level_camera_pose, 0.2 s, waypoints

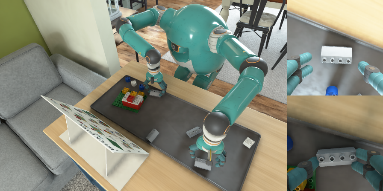R 2 743 733, -1 100 0, 95 1 -30, 54, tips 0 -34 145, 12 40 146, -12 35 146. L 182 713 321, 1 100 -1, -95 1 32, 76, tips 0 47 146, 12 -46 147, -12 -45 147. Base. Camera 775, -6 72 69, 100 8 0
R500686433499600500595501470054t500500500i500500500m500500500 L546678330501600499405501532076t500500500i500500500m500500500 B500500500

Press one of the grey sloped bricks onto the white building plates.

R500686433499600500595501470040t500534488i500470494m500472493
